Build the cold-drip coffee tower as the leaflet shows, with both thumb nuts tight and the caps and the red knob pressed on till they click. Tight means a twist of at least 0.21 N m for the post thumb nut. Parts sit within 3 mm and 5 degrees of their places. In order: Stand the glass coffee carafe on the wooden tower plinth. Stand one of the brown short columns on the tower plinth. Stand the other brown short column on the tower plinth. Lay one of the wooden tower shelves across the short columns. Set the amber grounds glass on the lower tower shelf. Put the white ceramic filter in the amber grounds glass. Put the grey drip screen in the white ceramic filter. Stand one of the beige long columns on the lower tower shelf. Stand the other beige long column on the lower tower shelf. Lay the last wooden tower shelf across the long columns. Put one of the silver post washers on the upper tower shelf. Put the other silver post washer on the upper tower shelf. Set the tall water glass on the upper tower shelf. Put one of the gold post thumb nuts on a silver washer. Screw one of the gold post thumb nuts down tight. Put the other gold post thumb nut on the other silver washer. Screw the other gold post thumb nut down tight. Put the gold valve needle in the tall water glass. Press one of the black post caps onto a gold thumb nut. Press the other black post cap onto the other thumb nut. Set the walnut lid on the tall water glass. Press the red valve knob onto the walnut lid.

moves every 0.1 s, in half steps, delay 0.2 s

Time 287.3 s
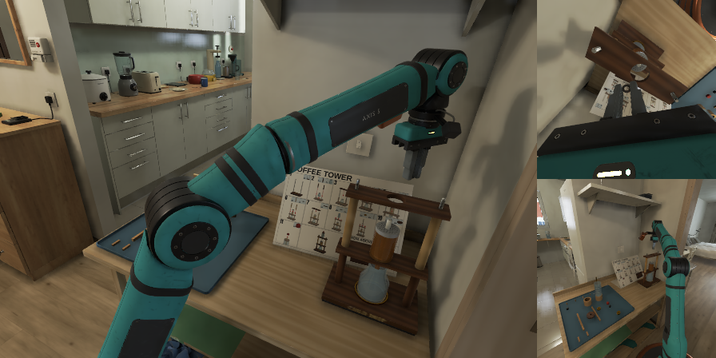C526 R589569399505600503406505467014

R551514458495500507500
R527524476
R510526487
R500518496
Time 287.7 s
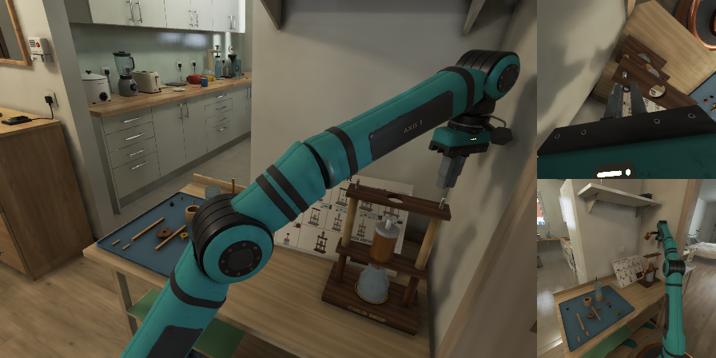C526 R600571390500600500406500467014

hold
hold
hold
hold
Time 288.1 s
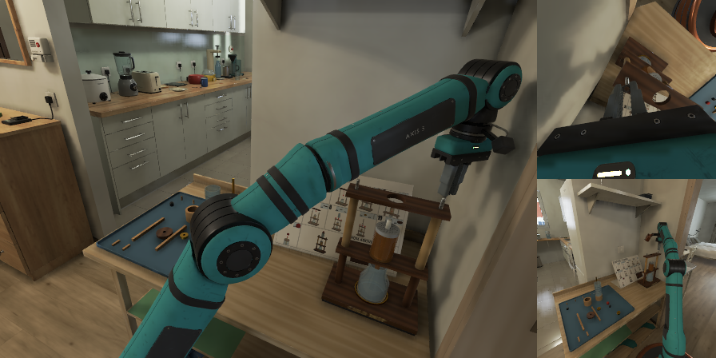C526 R601573390500600500406500467014

hold
hold
R495496496
hold
hold
R496496499
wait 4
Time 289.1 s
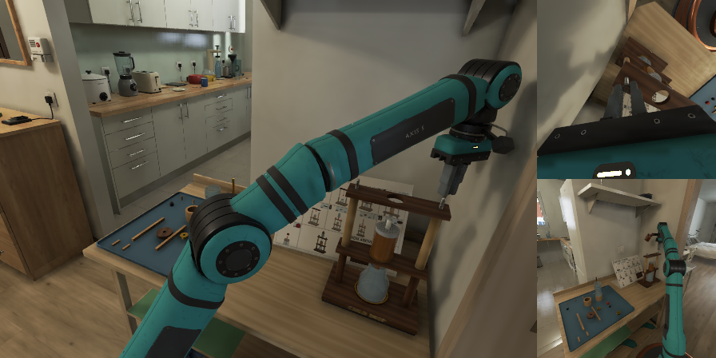C526 R600573390500600500406500467014

hold
R497500497
R498504495
R498506495
R498508495
R499506497
R498506499
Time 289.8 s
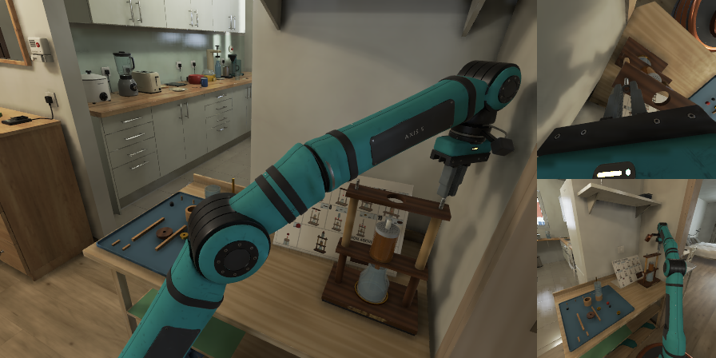C526 R600574390500600500406500467014

R498504499
R496504499
R497502497
R497502497
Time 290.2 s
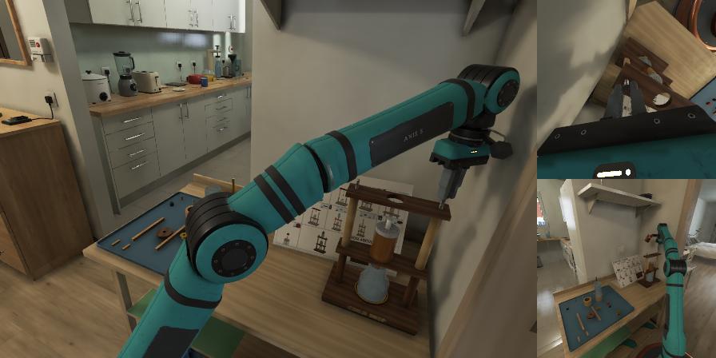C526 R600576390500600500406500467014

hold
R499500497
hold
hold
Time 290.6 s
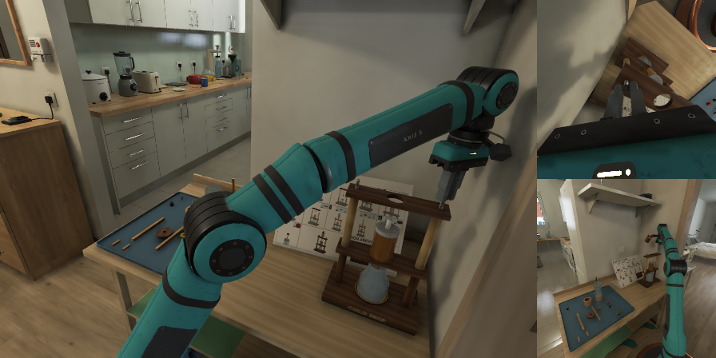C526 R600576390500600500406500467014

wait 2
R496500499
R496506499
R496508499
R499510497
R499508497
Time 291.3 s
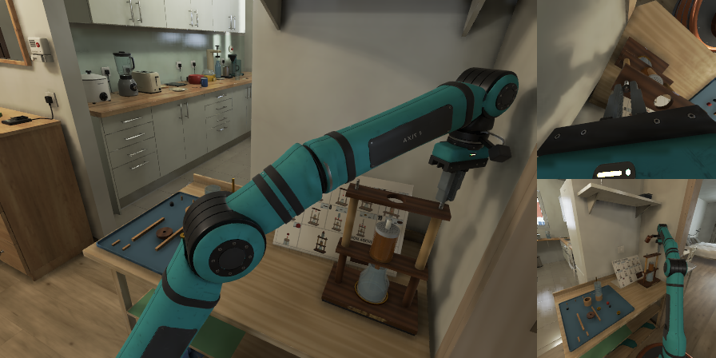C526 R600577390500600500406500467014

R497508497
R496508499
R496508499
R498508499
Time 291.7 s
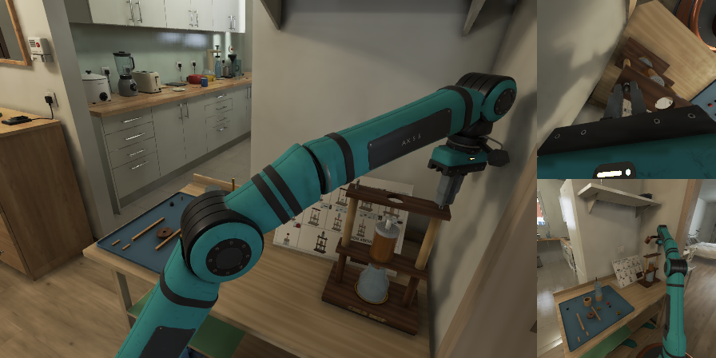C526 R600580390500600500406500467014

R499508497
R497508497
R497508497
R497506497
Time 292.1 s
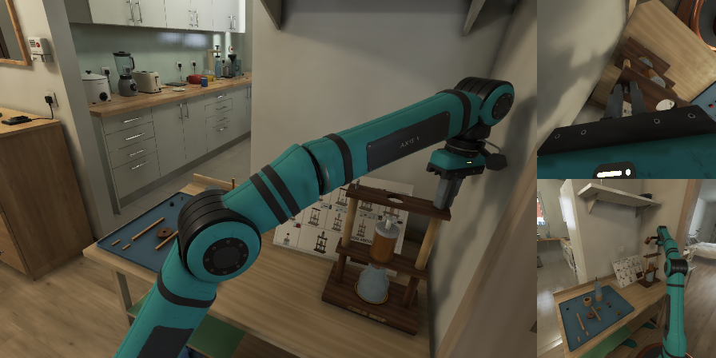C526 R600582390500600500406500467014

hold
hold
R498498499500500500512
hold
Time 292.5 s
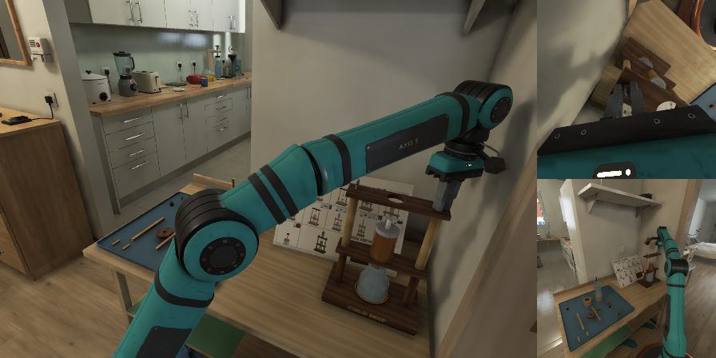C526 R600583390500600500406500467014

hold
R497496497
hold
hold
hold
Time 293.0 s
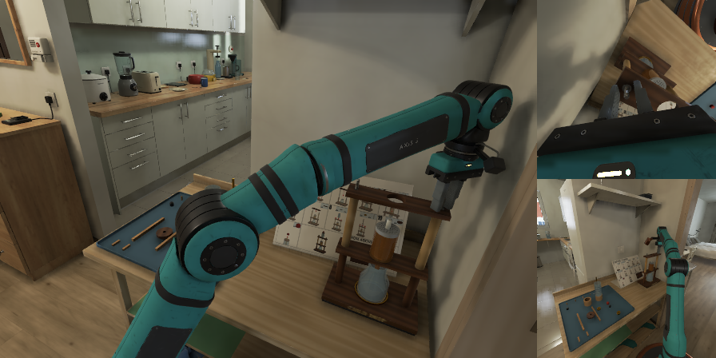C526 R600583390500600500406500467026

hold
R498480499
R498462499
R493446508
R483440521501498498500
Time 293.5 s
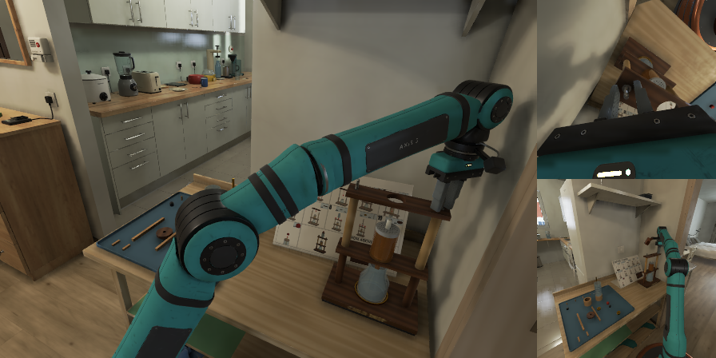C526 R600581390500600500406500467026

R462442548499496497500
R444450573499494497500
R427468589499492497500
R417484599499490497500
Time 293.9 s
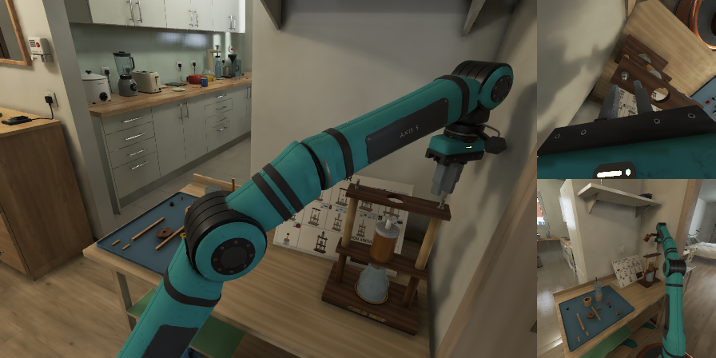C526 R597572395501600500406501466026

R409504596499490497500
R404516592499490497500
R400530586501490498500
R398536580501490498500
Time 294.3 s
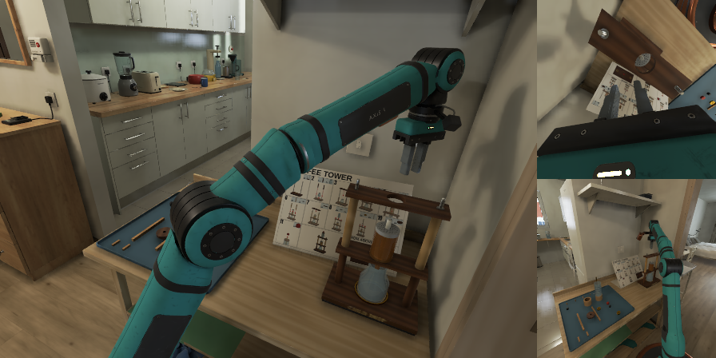C526 R583570413503600498408502460026

R399544579501490498500
R398546576501490498504
R399546577501490498500
R398546576501490498503
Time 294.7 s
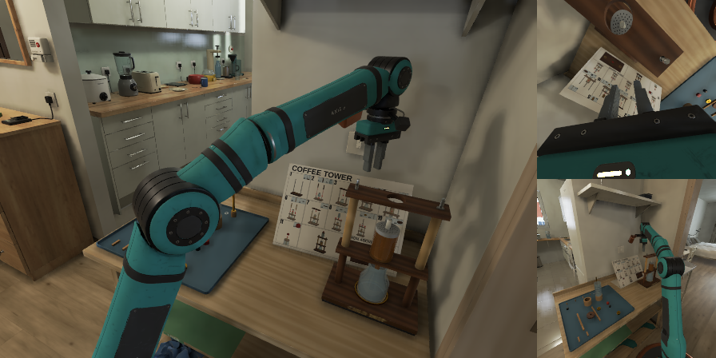C526 R566577427504600498411503455027

R399544579500492500500
R398544580500492500504
R400542581500492500500
R401542584501490498503
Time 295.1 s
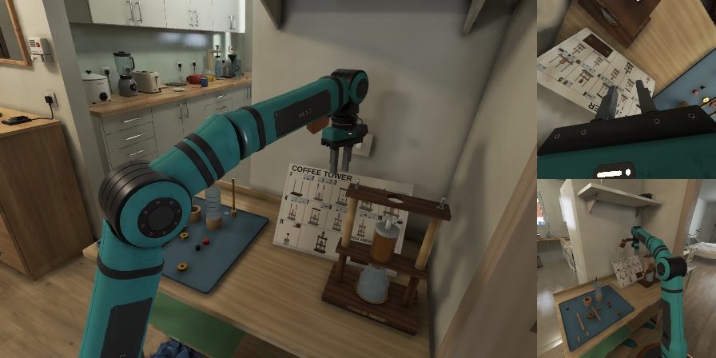C526 R548586441505600497413503450037

R401540584501490498500
R403540585503490499503
R405542585503490499500
R406544588503490499503
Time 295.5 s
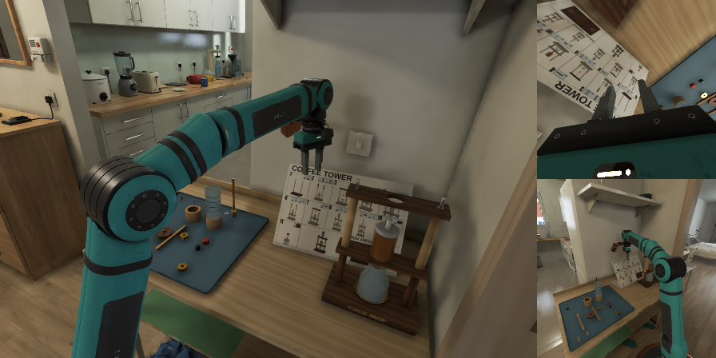C526 R531594457507600497417504445043

R408544589501490498500
R409546591501492498503
R413548591501492498500
R414550593503492499504
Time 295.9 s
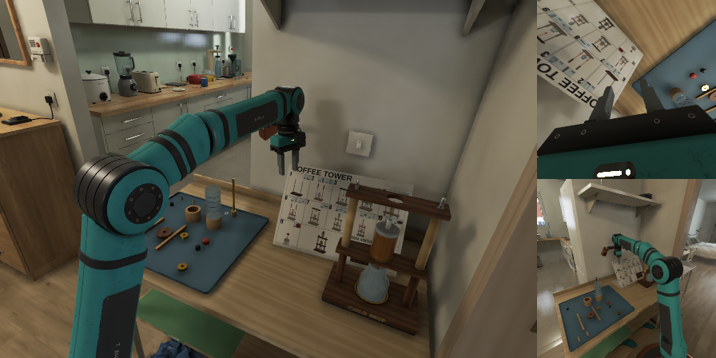C526 R515602473508600498420505440049

R418552595502492501500
R422554596500492500500
R426554598500494500500
R426558596500494500500
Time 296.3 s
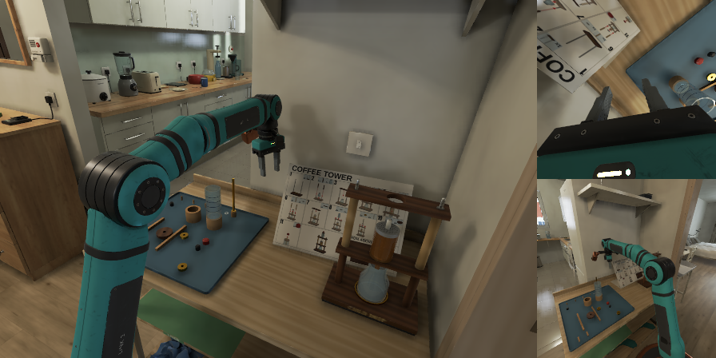C526 R501611489509600498423506437053

R425562593
R421566587
R416572573501498503500
R410578555
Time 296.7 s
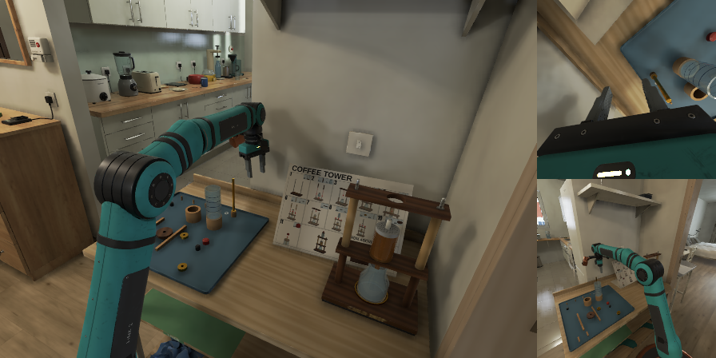C526 R488622507510600498425506434053

R404584525500500504500
R401586496500502504500
R409590469502502507500
R420592452503502510500
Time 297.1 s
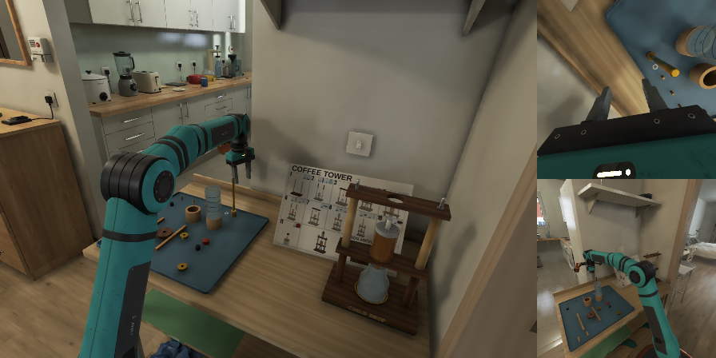C526 R472637516508600498425504434053

R442590445505504510500
R460580448503504510500
R479560460503502508500
R489542472
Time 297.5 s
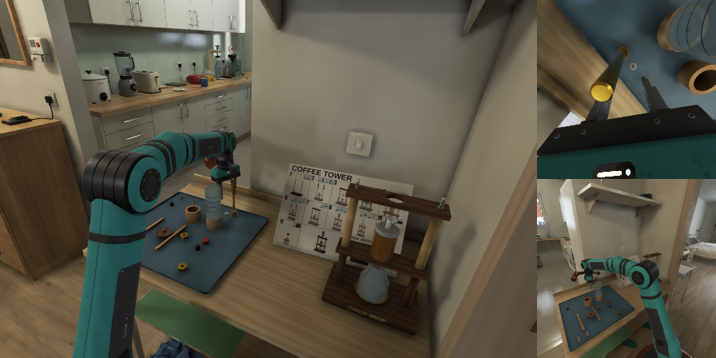C526 R459653508503600499424502435053

R496522483
hold
hold
hold
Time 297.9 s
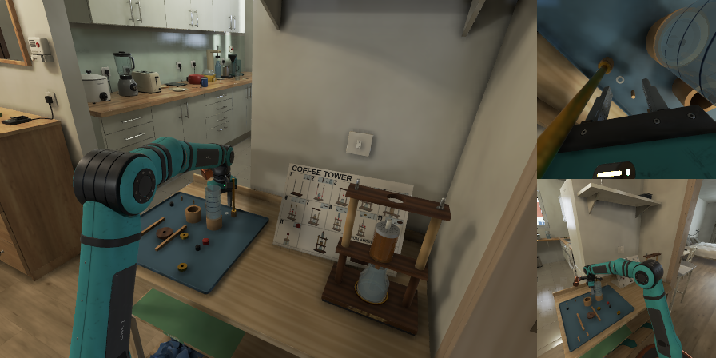C526 R457661504500600500423500436053

hold
hold
hold
hold
R500498500
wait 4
